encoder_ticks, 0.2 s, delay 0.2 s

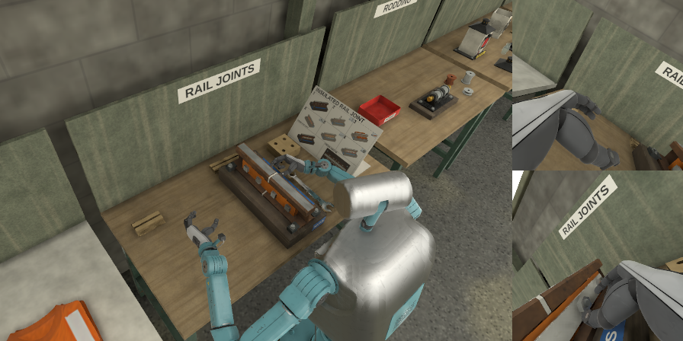R joints 40 34 -28 87 116 -29 2, 621 -130 113, 9 98 -17, 98 -5 21, 23, tips 15 21 125, 15 73 125, 6 44 74. L joints 9 57 3 124 40 -31 101, 561 293 172, 55 -79 -27, -82 -57 0, 72, tips 15 -3 125, 24 -90 125, 6 -90 125. Torso joints 211. Base. Camera -112 736 1329, 47 -48 -74, -64 -76 8
2501,2439,1735,3041,3362,1719,2071,23,15,21,125,15,73,125,6,44,74,2146,2695,2083,3461,2507,1697,3193,72,15,-3,125,24,-90,125,6,-90,125,211,0,0,2048

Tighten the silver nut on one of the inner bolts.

2512,2428,1705,3050,3337,1750,2096,22,15,21,124,15,73,125,6,44,75,2039,2694,2209,3481,2503,1693,3216,72,15,-4,125,24,-90,125,6,-90,125,211,0,0,2048
